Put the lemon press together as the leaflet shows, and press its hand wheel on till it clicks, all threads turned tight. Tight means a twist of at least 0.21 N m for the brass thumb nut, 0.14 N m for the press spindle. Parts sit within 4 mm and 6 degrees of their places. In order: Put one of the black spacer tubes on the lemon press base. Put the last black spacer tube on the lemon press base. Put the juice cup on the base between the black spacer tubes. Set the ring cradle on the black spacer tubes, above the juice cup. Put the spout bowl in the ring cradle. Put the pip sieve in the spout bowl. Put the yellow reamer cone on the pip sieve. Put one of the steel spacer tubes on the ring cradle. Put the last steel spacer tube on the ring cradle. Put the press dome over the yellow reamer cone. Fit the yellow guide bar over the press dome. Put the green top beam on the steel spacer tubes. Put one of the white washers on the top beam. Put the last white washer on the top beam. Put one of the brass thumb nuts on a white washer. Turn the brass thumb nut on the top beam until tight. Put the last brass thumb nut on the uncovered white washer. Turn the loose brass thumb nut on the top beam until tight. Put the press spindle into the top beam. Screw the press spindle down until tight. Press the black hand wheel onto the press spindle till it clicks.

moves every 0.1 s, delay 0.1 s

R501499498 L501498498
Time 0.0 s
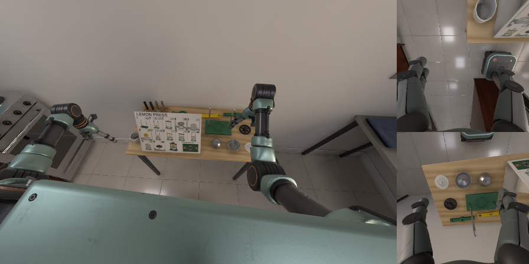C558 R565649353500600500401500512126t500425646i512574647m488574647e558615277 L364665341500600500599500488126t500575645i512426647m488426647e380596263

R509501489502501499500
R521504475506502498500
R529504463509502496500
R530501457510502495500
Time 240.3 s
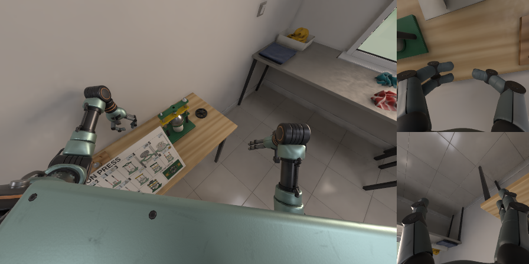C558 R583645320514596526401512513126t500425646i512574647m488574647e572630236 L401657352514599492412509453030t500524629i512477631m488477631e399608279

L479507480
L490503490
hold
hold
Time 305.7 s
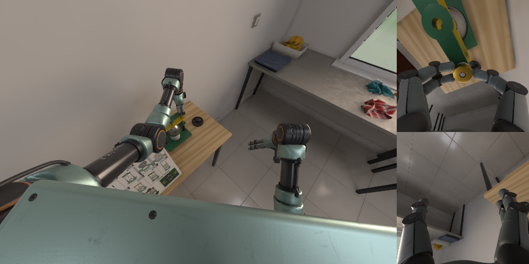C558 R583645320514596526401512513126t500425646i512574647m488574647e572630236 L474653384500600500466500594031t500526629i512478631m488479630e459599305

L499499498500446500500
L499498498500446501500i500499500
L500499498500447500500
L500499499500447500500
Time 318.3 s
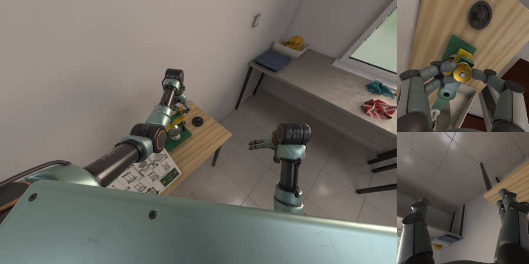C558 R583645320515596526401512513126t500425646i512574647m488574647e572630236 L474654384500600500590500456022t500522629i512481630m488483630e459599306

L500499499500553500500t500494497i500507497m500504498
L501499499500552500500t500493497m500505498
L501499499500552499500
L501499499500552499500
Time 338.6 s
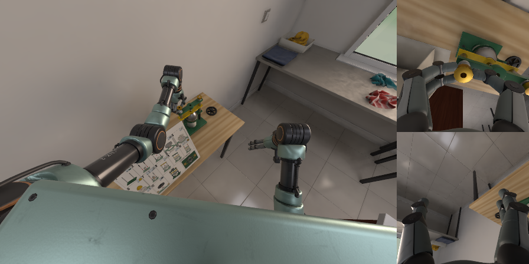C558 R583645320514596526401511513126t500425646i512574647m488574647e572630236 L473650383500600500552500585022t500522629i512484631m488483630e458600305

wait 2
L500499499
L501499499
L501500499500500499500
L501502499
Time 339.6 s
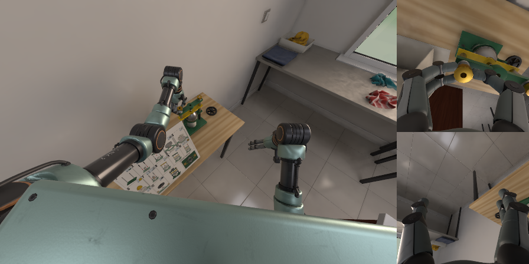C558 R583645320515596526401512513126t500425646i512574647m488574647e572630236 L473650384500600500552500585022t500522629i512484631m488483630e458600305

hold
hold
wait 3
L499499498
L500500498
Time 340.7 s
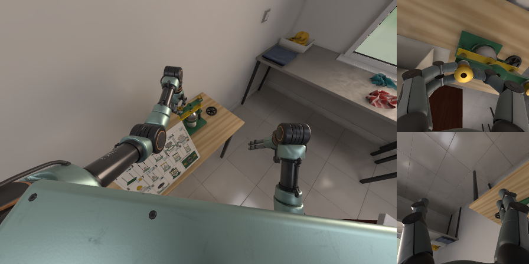C558 R583645320514596526401512513126t500425646i512574647m488574647e572630236 L473651383500600500552500585022t500522630i512484630m488483630e458600305

hold
L498500500
L497501499
hold
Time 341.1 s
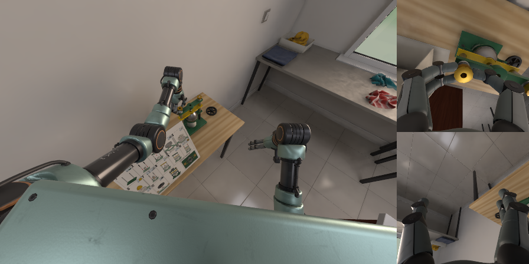C558 R583645320514596526401511513126t500425646i512574647m488574647e572630236 L473651384500600500552500585022t500522630i512484630m488483630e458599306

L499500498
hold
L500500498
L501500498
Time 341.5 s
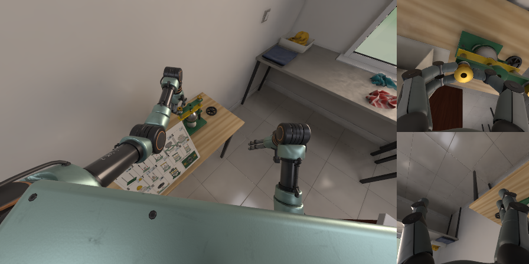C558 R583645320514596526401512513126t500425646i512574647m488574647e572629236 L473651383500600500552500585022t500522630i512484630m488483630e458600305

L501500499
hold
L499499499
hold
L499499499
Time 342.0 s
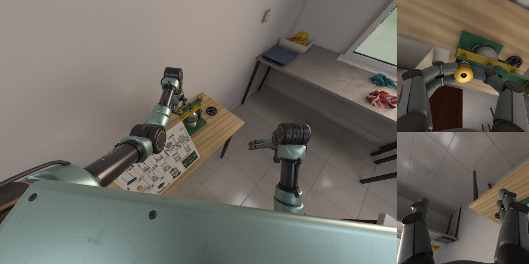C558 R583645320515596526401512513126t500425646i512574647m488574647e572630236 L473652383500600500552500585022t500522630i512484630m488483630e458600305

hold
Lt500492496i500505498
hold
L499499499500510500500i500506498
L499499499500524500500
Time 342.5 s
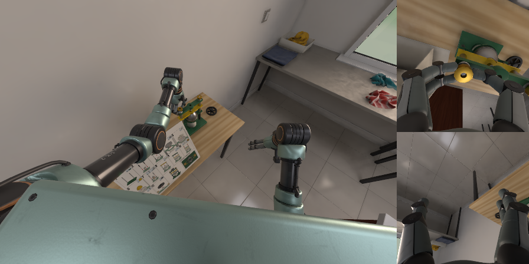C558 R583645320514596526401512513126t500425646i512574647m488574647e572630236 L473652383500600500554500584022t500522630i512484630m488483630e458600305

L499499499500538500500
L499498500500547500500
L499498500500553500500
L500498500500555500500
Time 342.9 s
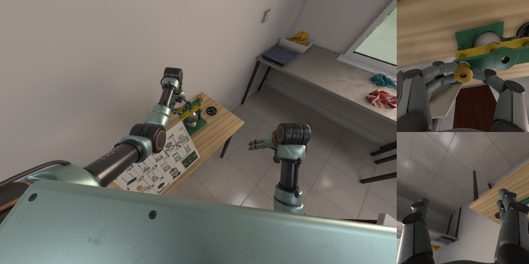C558 R583645320514596526401511513126t500425646i512574647m488574647e572630236 L473652384500600500592500539021t500522630i512484630m488483631e458600305

L500498499500556500500
L500498499500555499500
L500498499500555499500
L500498499501555500500
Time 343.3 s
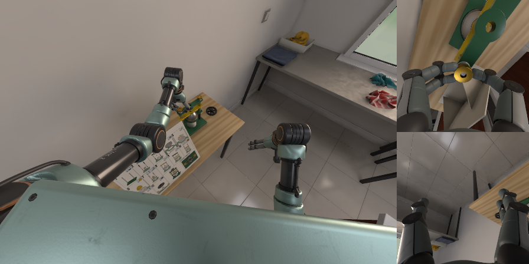C558 R583645320515596526401512513126t500425646i512574647m488574647e572629236 L473652384500600499590499457021t500522630i512484630m488483631e458599305

L500498499501555500500
L500498499500554500500
L500498499500555500500
L500498498500555500500
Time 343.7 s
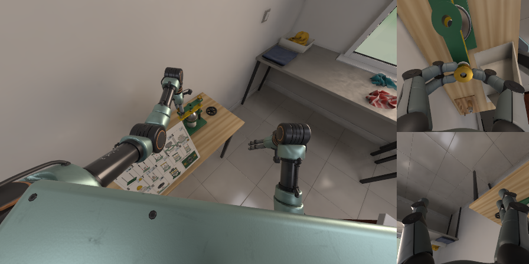C558 R583645320514596526401512513126t500425646i512574647m488574647e572630236 L473652384500600500529500404022t500522630i512484631m488483631e458599305

L499498498500556500500
L499498498500555500500
L499498498500556500500
L499498498500554500500
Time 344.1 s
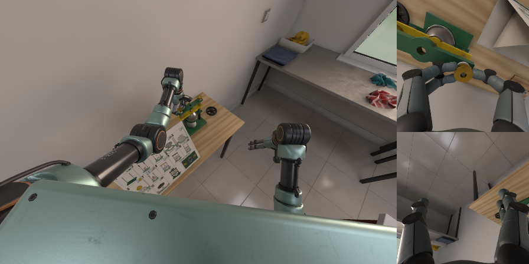C558 R583645320514596526401511513126t500425646i512574647m488574647e572629236 L473652383500600500449500414022t500522630i512484631m488483631e458600305

L499498498500555500500
L499498498500555499500
L499498498500556499500
L499498498500556500500
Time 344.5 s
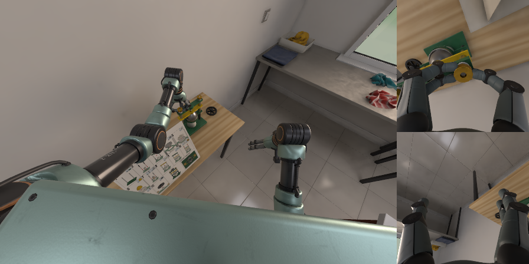C558 R583645320514596526401511513126t500425646i512574647m488574647e572629236 L473652383500600500402500481022t500522630i512484631m488483631e458600305

L498498499500555500500
L498498499500555500500
L498498499501555500500
L498499499501555499500
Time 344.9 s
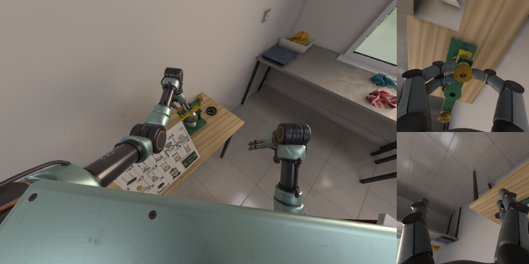C558 R583645320514596526401511513126t500425646i512574647m488574647e572630236 L473652383500600500420500560021t500522630i512484631m488483631e458600305

L498498499500555499500
L498498499500553500500
L499499499500539500500
L499498499500516500500
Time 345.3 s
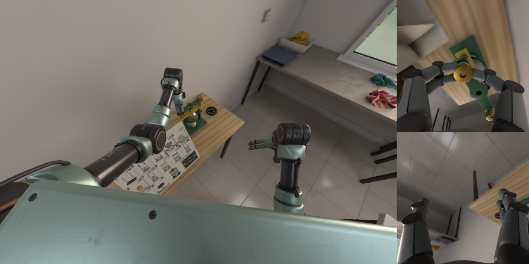C558 R583645320514596526401511513126t500425646i512574647m488574647e572630236 L473653383500600500487500599021t500522630i512484631m488483631e458600305

hold
hold
L499499499500504500500t500495498i500504498m500505497
L499498499500506500500t500499500i500501500m500501500
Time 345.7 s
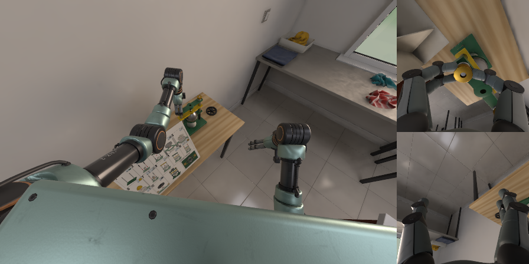C558 R583645320514596526401511513126t500425646i512574647m488574647e572630236 L473653383500600500495500600021t500522630i512484631m488483631e458600305

L499498499501498500500t500501500i500499500m500499500
L499498500501486500500t500503500i500498500m500498500
L500498499500468500500t500504499i500497499m500497499
L500499499500453500500t500505499i500493499m500495499
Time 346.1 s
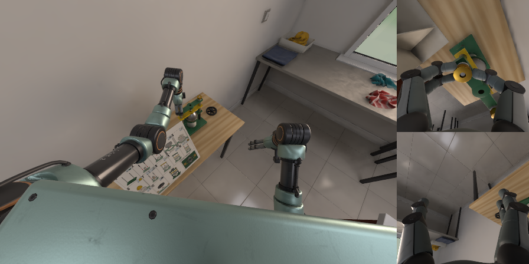C558 R583645320514596526401512513126t500425646i512574647m488574647e572630236 L473652384500600500483500599026t500524630i512482631m488480631e458600305

L501499499500447500500t500503499i500492499m500494499
L500499499500445500500t500501500i500494500m500496500
L500499498500447500500t500499500i500498500
L499499498500446500500
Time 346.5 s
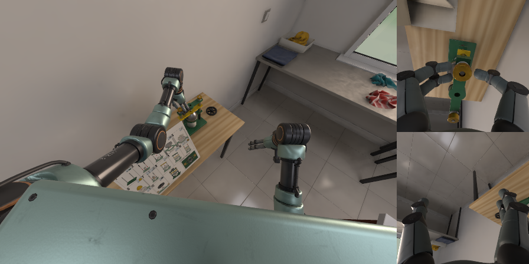C558 R583645320514596526401511513126t500425646i512574647m488574647e572630236 L473652384500600500418499557036t500527629i512474630m488475630e458600305

L499499498500446499500
L499499499500445499500
L499499499500446500500
L500499499500445500500
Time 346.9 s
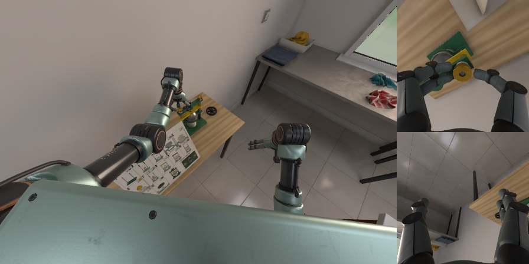C558 R583645320514596526401512513126t500425646i512574647m488574647e572630236 L473652384500600500402500479035t500526629i512475630m488475631e458600305

L500499498500446500500
L500499498500446500500
L499499498500446500500
L499499499500446500500
